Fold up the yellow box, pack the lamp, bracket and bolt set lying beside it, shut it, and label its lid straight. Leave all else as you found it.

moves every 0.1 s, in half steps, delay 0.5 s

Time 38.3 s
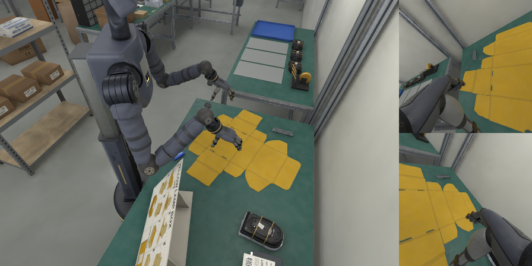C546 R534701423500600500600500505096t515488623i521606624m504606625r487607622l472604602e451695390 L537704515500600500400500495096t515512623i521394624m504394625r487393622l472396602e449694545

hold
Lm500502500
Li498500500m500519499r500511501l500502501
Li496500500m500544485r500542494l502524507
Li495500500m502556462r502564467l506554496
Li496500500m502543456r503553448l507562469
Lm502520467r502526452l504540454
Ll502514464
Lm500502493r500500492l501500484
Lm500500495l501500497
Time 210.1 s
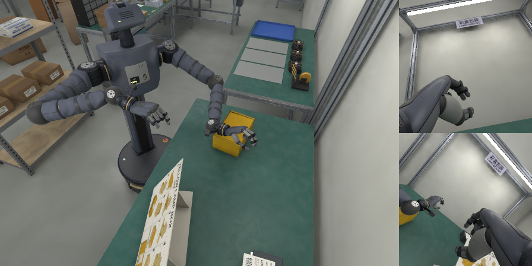C546 R464665420552582477579444477028t515517625i515577625m506543574r490540566l479539559e342655421 L563697417561539431446584499023t515472624i523434625m506434625r490460566l479461560e528688529

B563498468
R499500499 B560498468
B555498471
B548499476
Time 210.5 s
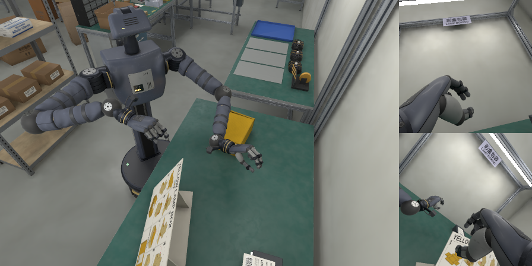C546 R465666396550583473577444471028t515517625i515577625m506543574r490540566l479539559e343655408 L563698385555539426446584504023t515472624i523434625m506434625r490460566l479461560e538688500

B539499481
B529499485
R500498506 L501496507 B517500491
hold
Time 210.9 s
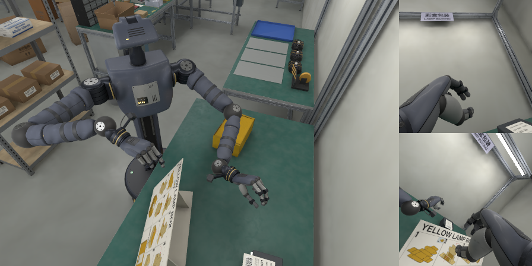C546 R464666366547583469574444463028t515517625i515577625m506543574r490540566l479539559e344655391 L560699345547539421446584510023t515472624i523434625m506434625r490460566l479461560e546688462

R500496508
hold
hold
hold
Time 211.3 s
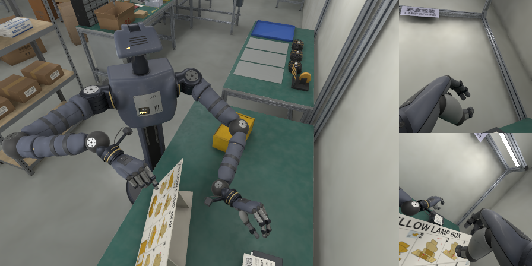C546 R462666347545583466571444458028t515517625i515577625m506543574r490540566l479539559e343655380 L556699320542539418447584513023t515472624i523434625m506434625r490460566l479461560e550688438

hold
hold
hold
hold
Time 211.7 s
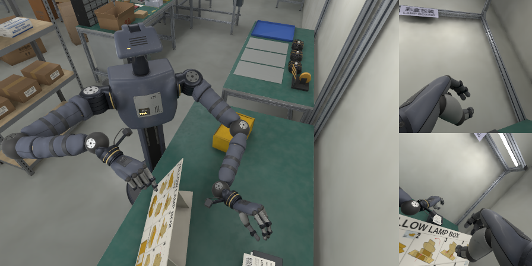C546 R462666347545582465571444458028t515517625i515577625m506543574r490540566l479539559e344655379 L556698320541539418447584513023t515472624i523434625m506434625r490460566l479461560e551688437

hold
L480524500
L460548499500502500500
L456562498
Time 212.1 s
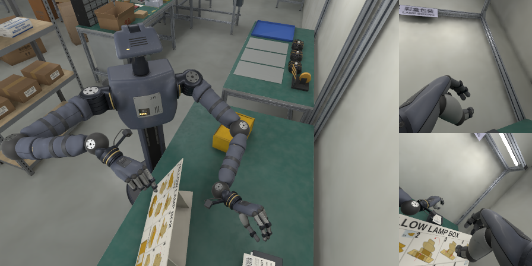C546 R462666346545583465571444458028t515517625i515577625m506543574r490540566l479539559e344655379 L556698319541539418447584513023t515472624i523434625m506434625r490460566l479461560e551688437

L461562494500502500500
L466564491e465526484
L470566490e461524482
L478566485e455524479
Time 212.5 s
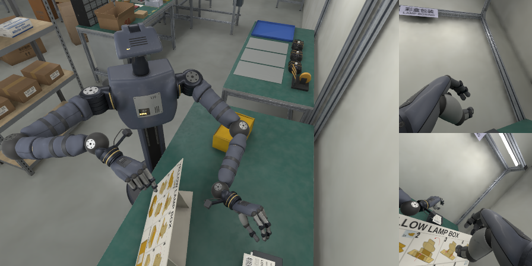C546 R462666346545583465571444458028t515517625i515577625m506543574r490540566l479539559e344655379 L555700319541539418447584513023t515472624i523434625m506434625r490460566l479461560e550689436

L483564480e449524479
L496544476e455514477
L509524475e465502478
L517508475
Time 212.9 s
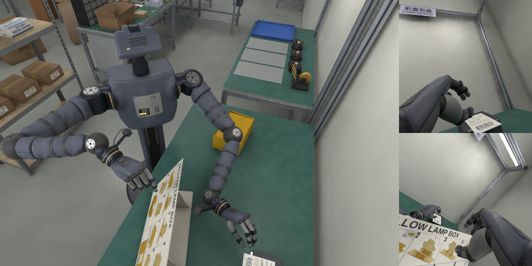C546 R462666346545583465571444458028t515517625i515577625m506543574r490540566l479539559e344655379 L546714318540539417448584514023t515472624i523434625m506434625r490460566l479461560e543696433

L519500479
L512498489
hold
hold
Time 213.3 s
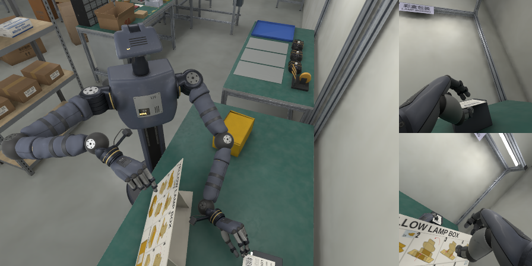C546 R462666346545583465571444458028t515517625i515577625m506543574r490540566l479539559e344655379 L542727313540539417448584514023t515472624i523434625m506434625r490460566l479461560e532701428

Lt500496500i500502500m500505500
Lt500495500i500503500
Lm500506500
Lt500496500i500503500m500506499
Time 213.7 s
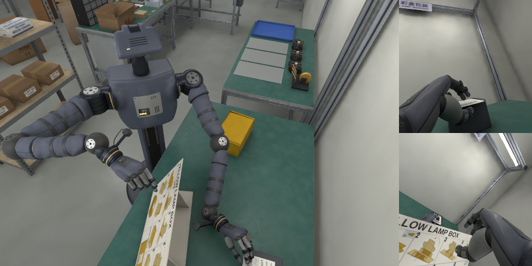C546 R462666346545583465571444458028t515517625i515577625m506543574r490540566l479539559e344655379 L545728309540539417448584514023t515472624i523434625m506434625r490460566l479461560e527700425

Lt500496500i500503500m500506499
Li500503500m500505500
Lt499496500i500504500m500504500
Lt499496500m500504500
Lt500495500i500504500m500499500
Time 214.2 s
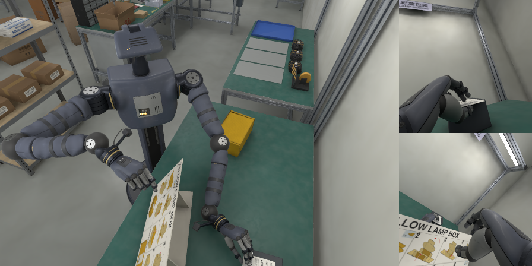C546 R462666346545583465571444458028t515517625i515577625m506543574r490540566l479539559e344655379 L545728309540539417447584514015t515468624i523437625m506439626r490460566l479461560e527700425

Lt500495500i500504501
Lt500499499i500504500
Li500505500
Lt500496499i500502499m500502499
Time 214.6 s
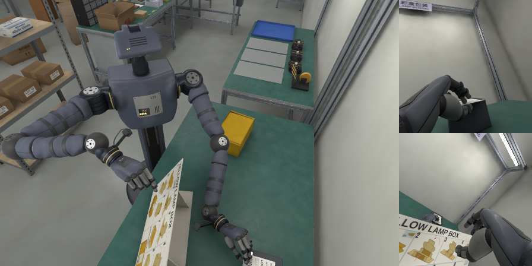C546 R462666346545583465571444458028t515517625i515577625m506543574r490540566l479539559e344655379 L545728309540539417447584514007t515465624i523440625m507445625r490460566l479461560e527700425

Lt500491498i500502499m500504499r500500498l500500499
Lt501487496i499503498m499506497r500500497l501500497
Lt501488496m499507497
Li499504498r500500497
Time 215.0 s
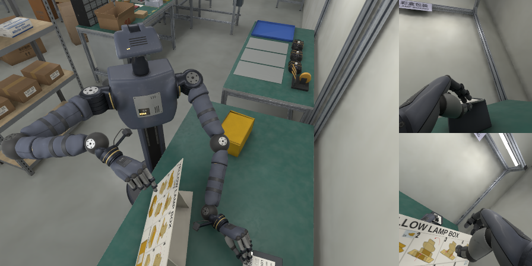C546 R462666346545583465571444458028t515517625i515577625m506543574r490540566l479539559e344655379 L545728309540539417448584514002t515461625i523445626m507443626r490460566l479461560e528700425

Lr500500497l501500497
Lt501491497
Li499504499r500500497
Lr500500497l500500498
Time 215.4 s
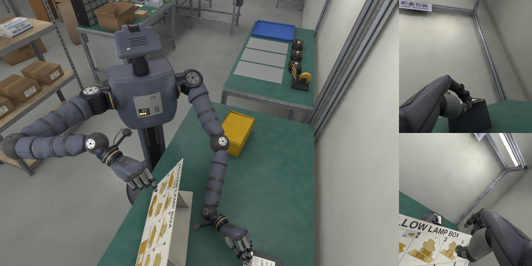C546 R462666346545582465571444458028t515517625i515577625m506543574r490540566l479539559e344655379 L545728309540539417448584514000t515459624i523447625m507443626r490460565l479461559e527700425

Lm499508497l500500498
L494496503r500499497l500499498
L487488504
L483474505
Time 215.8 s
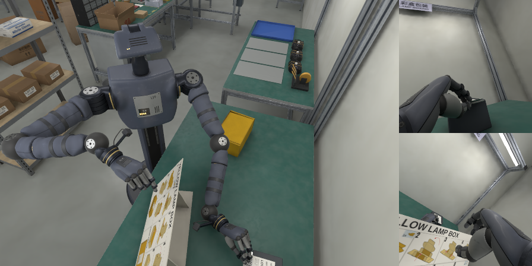C546 R462666346545582465571444458028t515517625i515577625m506543574r490540566l479539559e344655379 L545728309540539417448584514000t515458624i523448624m506443625r490460561l479461555e527700425

L483460505m500507496r499499499l500499499
L489454503
L494452503i499504498m500503498r499499499
L499442504e534474506
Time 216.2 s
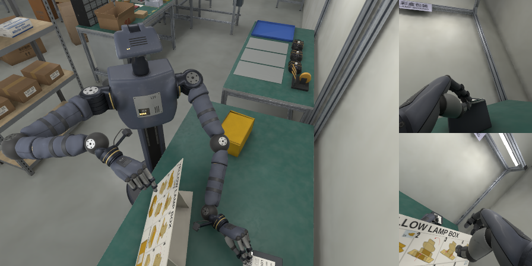C546 R462666346545583465571444458028t515517625i515577625m506543574r490540566l479539559e344655379 L545728309540539417448584514000t515458624i523448625m506444626r491460558l479461553e528700425

L506430509i499505498m500502499r500499499l500499499e539468509
L510424513e541470513
L514428520e541472516
L526446533
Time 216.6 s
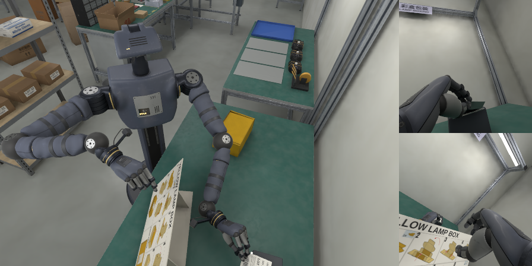C546 R461666346545582465571444458028t515517625i515577625m506543574r490540566l479539559e344655379 L542721310540539417447584514000t515457624i523448625m506447624r490459557l479459552e532699426

L542464546
L551482553
L550492552
L531496532
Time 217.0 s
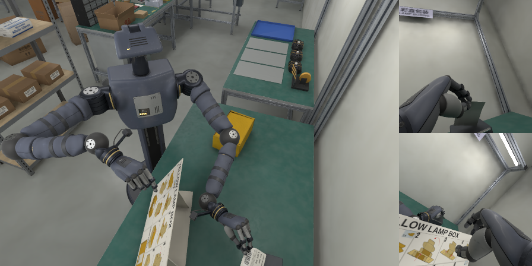C546 R462666346545582465571444458028t515517625i515577625m506543574r490540566l479539559e344655379 L543706312540539417447584515000t515457624i523447625m506447624r490458556l478458551e540693429

L508498509
hold
hold
hold
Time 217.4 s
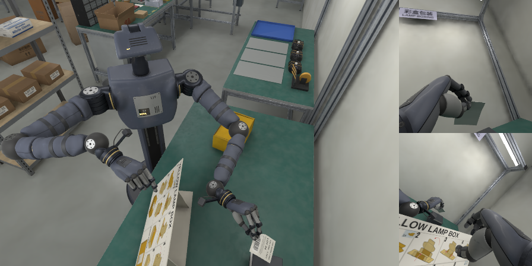C546 R462666346545583465571444458028t515517625i515577625m506543574r490540566l479539559e344655379 L551697321540539417447584515000t515457624i523448625m506447624r490458556l478458551e551689438

hold
B497500503
Li499506497r500499500 B487500513
B473499528
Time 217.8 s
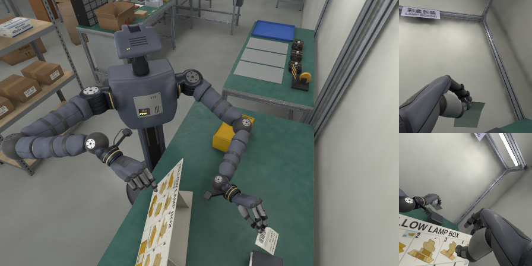C546 R462666346545583465571444458028t515517625i515577625m506543574r490540566l479539559e344655379 L555697325540539417447584515000t515457624i523448625m506447624r490458556l478458551e555689442

R501494510 L501494510 B459498543
L504492516 B450497552
B444497557
B441497558
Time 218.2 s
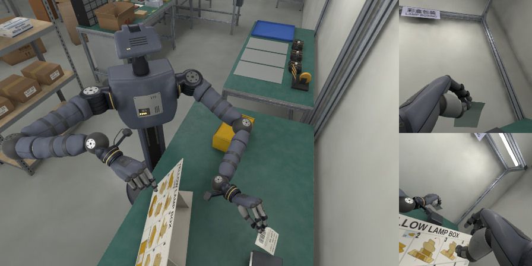C546 R462666346545583465571444458028t515517625i515577625m506543574r490540566l479539559e344655379 L555697325540539417447584514000t515457624i523448625m506447624r490458556l478458551e555689443

R497502497 B443497556
B449497551
Lm500502500 B457498543
R501502496 B468499530
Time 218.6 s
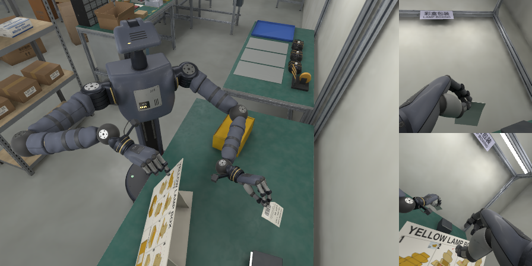C546 R472666366548583471576444466028t515517625i515577625m506543574r490540566l479539559e350655385 L567697356549539423446584508000t515457624i524448624m506447624r490457556l478458551e552689472

B483499516
R499504490 L499504490 B495499508
B500499513
L503504494 B501499529
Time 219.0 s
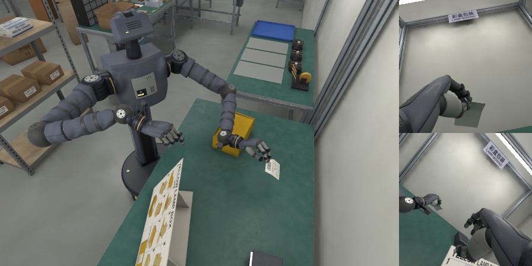C546 R481666397553582479580444480028t515517625i515577625m506543574r490540566l479539559e359655394 L577697404562539432446584499000t515457624i524448624m506446624r490457556l478458551e543689515

L503498506 B501499546
R503496509 L504498510 B500499558
L503500506 B499499564
R501500501 L501500501 B500499566
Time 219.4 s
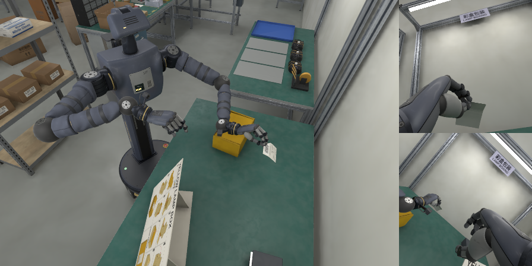C546 R483666409554582483581444485028t515517625i515577625m506543574r490540566l479539559e361655398 L578696422566539436446584495000t515457624i524448624m506446625r490457556l478458551e537689531

B500499565
R500500500 B500499560
L499500501 B500499549
B501499535
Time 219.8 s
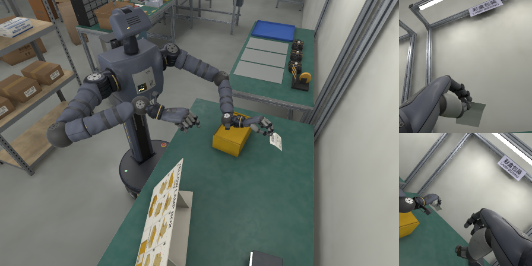C546 R498666419556582490583444496028t515517625i515577625m506543574r490540566l479539559e378655393 L591697443574539445447584488000t515457624i524448624m506446625r490457556l478458551e536689547

R496500496 L496498496 B501499520
L499498493
L499500493
hold
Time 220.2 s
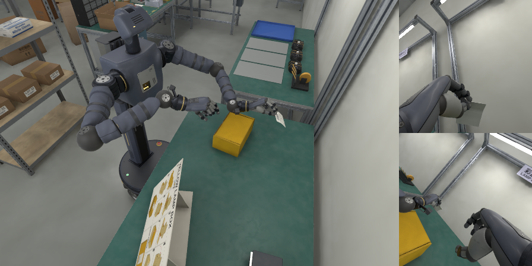C546 R518666439556583501582444512028t515517625i515577625m506543574r490540566l479539559e406655390 L604697482583539461450584478000t515457624i524448624m506446625r490457556l478458551e530689572

hold
R500500500
hold
Lt503492498i498506498m500503498
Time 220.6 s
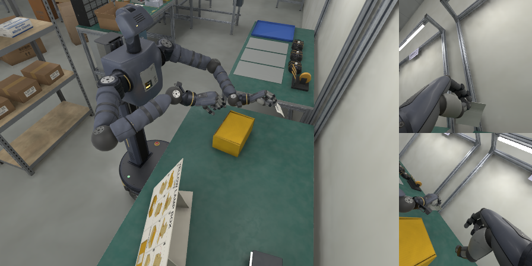C546 R524666447556583505581444518028t515517625i515577625m506543574r490540566l479539559e416655390 L607697495586539467452584475000t515457624i524448624m506446625r490457556l478458551e526689580

hold
hold
hold
R521518502496488510500 L465498501496512499500 B500500500
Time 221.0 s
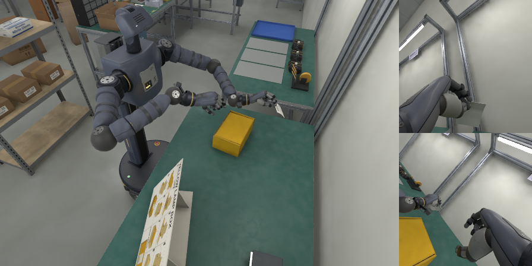C546 R524666446556583505581444518028t515517625i515577625m506543574r490540566l479539559e415656390 L607697495586539467452584475000t515457624i524448624m506446625r490457556l478458551e527689580

R542538501491476517500 L431496500490522496500
R551544504490472518500 L422498500487526496500
R548544504488472520500 L422498497487526496500
R547546502488472520500 L419500494487526496500e488502542
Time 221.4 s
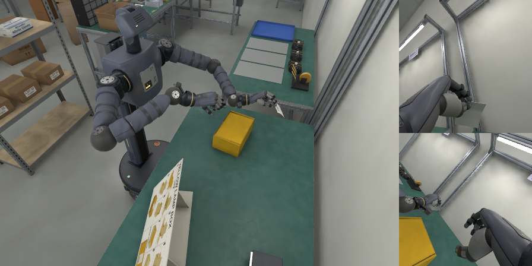C546 R524666446556583505581444518028t515517625i515577625m506543574r490540566l479539559e415656390 L607697495586539467452584475000t515457624i523448624m506446624r490457556l478458551e527689580

R542548501491472520500 L420502492487528496500e488500537
R541550502491472520500 L422502489487528496500
R541550502490472518500 L422504486487526496500
R540552504490472518500 L424506485487526496500
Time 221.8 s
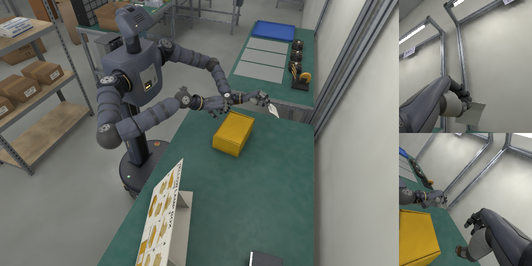C546 R531673447546588508583454532028t515517625i515577625m506543574r490540566l479539559e422654392 L595696494581535453450584476000t515457624i523448624m506446624r490457556l478458551e525691588

R540552504488472520500 L427510482489526494500
R537552503488472520500 L427512476489528494500
R537556503490472518500 L428514472487528496500e496514496
R538556502490472518500 L433518468487526496500e497516486
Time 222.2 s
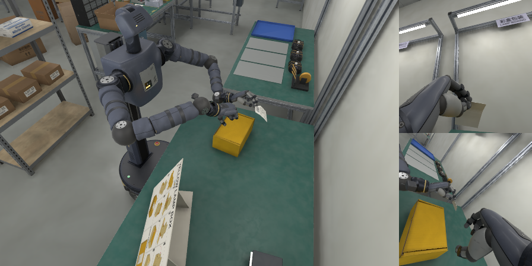C546 R540684447530595509579469552028t515517625i515577625m506543574r490540566l479539559e435655397 L577696491571527435448583479000t515457624i523448624m506446624r490457556l478458551e522692596

R532552502490474518500 L438518465490524496500e496518482
R520530500493484510500 L462512478494516497500
hold
hold
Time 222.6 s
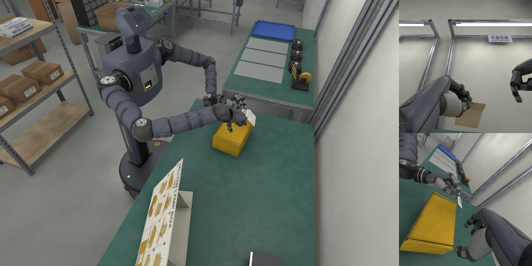C546 R548696448514599507569486571028t515517625i515577625m506543574r490540566l479539559e451659407 L559698487557518420448583482000t515457624i523448624m506446624r490457556l478458551e519695599

L499498499500500500500
R500500500
Lt503492497m500502500
L503500500
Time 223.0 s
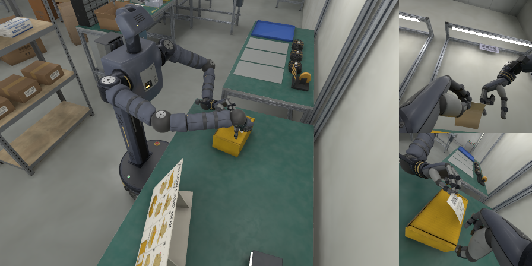C546 R555706448501600502556498583028t515517625i515577625m506543574r490540566l479539559e465662421 L547701480543511411447583484000t515457624i523448624m506446624r490457556l478458551e518699596

L503500500
hold
hold
hold
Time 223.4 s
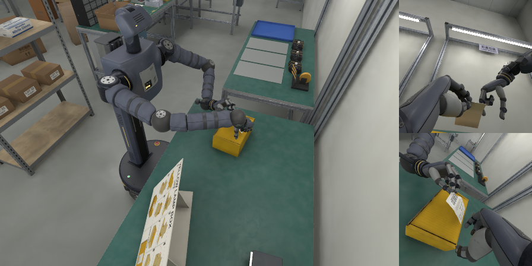C546 R554706448501600501556498583028t515517625i515577625m506543574r490540566l479539559e465662421 L546701480543510410447583484000t515457624i523448624m506446624r490457556l478458551e518699596

L500512500499500501500
L499524501
L499530501497500500500
L499528501
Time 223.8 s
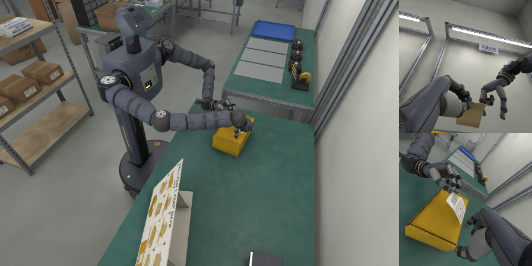C546 R554706448501600501556498583028t515517625i515577625m506543574r490540566l479539559e465662421 L547701480543510410447583484000t515457624i523448624m506446625r490457556l478458551e518698596

L494526503500500503500
L493524504501500504500
L490522504503500506500
L490520504503500506500
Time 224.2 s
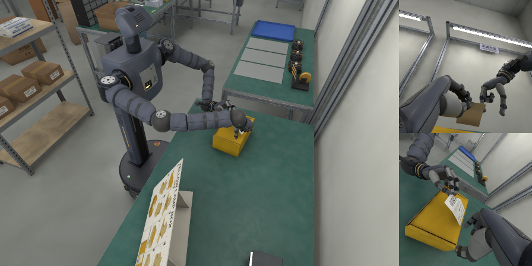C546 R555706448501600501556498583028t515517625i515577625m506543574r490540566l479539559e465662421 L547704480543510410447583484000t515457624i523448624m506446625r490457556l478458551e518700595

L491520506503500506500
L493518504503500506500e500500503
L494510503e503498500
hold
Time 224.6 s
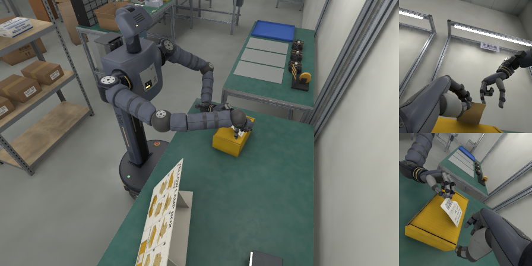C546 R555706448501600501556498583028t515517625i515577625m506543574r490540566l479539559e465662421 L546710481543511410445582484000t515457624i523448624m506446625r490457556l478458551e516702595

hold
hold
L500500500
hold
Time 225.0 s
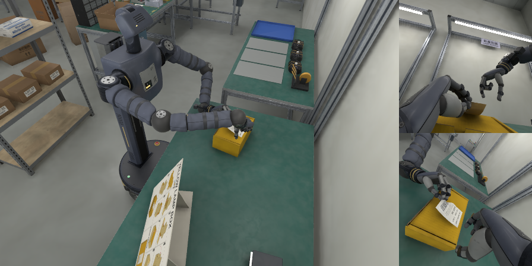C546 R555706448501600501556498583028t515517625i515577625m506543574r490540566l479539559e465662421 L544715482542514410441580485000t515457624i523448624m506446625r490457556l478458551e515703596

L499500499
hold
hold
hold
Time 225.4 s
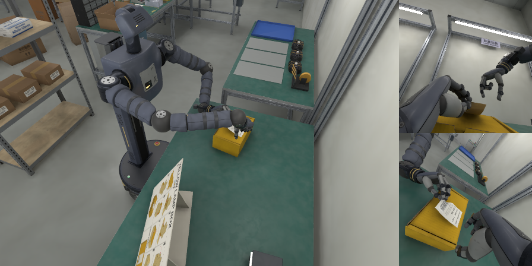C546 R555706448501600501556498583028t515517625i515577625m506543574r490540566l479539559e465662421 L544715482542514410442580485000t515457624i523448624m506446625r490457556l478458551e515703596

R514506531
R527514563
R531522576
R527530568500498500500
R519544551e522516543
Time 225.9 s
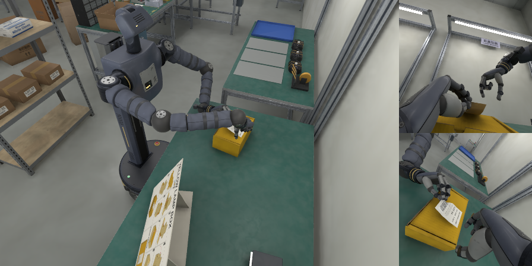C546 R555706448501600501556498583028t515517625i515577625m506543574r490540566l479539559e465662421 L544715482542514410442580485000t515457624i523448624m506446625r490457556l478458551e515703595

R511552534e514518529
R504548518
R500540506 Lt502494498i499505498m500502499
R499528501 Lt501498499i500502499m500501499
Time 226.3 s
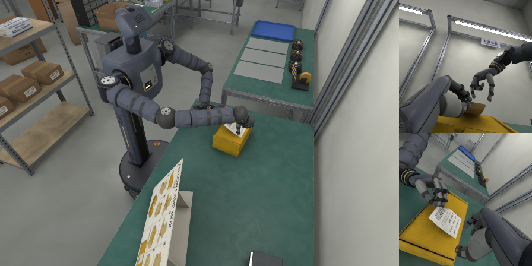C546 R559709459501600501556498583028t515517625i515577625m506543574r490540566l479539559e470663429 L544715482542514410442580485000t515457624i523448624m506446625r490457556l478458551e515703595

R497524500 L500498500t500501500i500499500m500499500
L501496501t500502500i500497500m500497500
R500524497 L504496501t501499500i500498501m500498501
R500524497 L506496503500498500500t501500499i500498500m500498500
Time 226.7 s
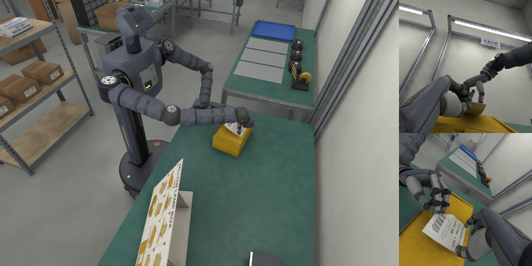C546 R562719467501600502555498583028t515517625i515577625m506543574r490540566l479539559e473668436 L544715482542514410442580485000t515457624i523448624m506446625r490457556l478458551e515703595

L506496503t502502499i500496500m500496500
Rt502500500 L506496500t502508499i500492500m500493500r500502503l500502504
L507496502t502504499i500496501m500497500r500503504l500501503
L506496503t502509499i500492501m500493500r500502506l501502506
